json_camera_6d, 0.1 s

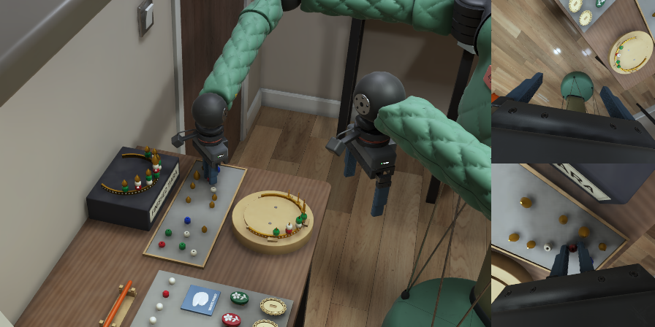R -93 35 1780, -2 79 61, -50 -54 68, 19. L 224 50 1289, -2 79 62, -31 -59 75, 110. Base. Camera 1948, 3 -79 -62
{"right": {"position": [-0.093, 0.035, 1.780], "rotation": [-0.866, 0.290, -0.406, -0.499, -0.542, 0.676], "gripper": 0.019}, "left": {"position": [0.224, 0.050, 1.289], "rotation": [-0.951, 0.171, -0.257, -0.307, -0.592, 0.745], "gripper": 0.110}, "base": [0.000, 0.000, 0.000]}

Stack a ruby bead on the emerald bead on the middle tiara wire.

{"right": {"position": [-0.093, 0.035, 1.781], "rotation": [-0.866, 0.290, -0.406, -0.499, -0.542, 0.676], "gripper": 0.010}, "left": {"position": [0.224, 0.050, 1.289], "rotation": [-0.951, 0.171, -0.257, -0.307, -0.593, 0.744], "gripper": 0.110}, "base": [0.000, 0.000, 0.000]}
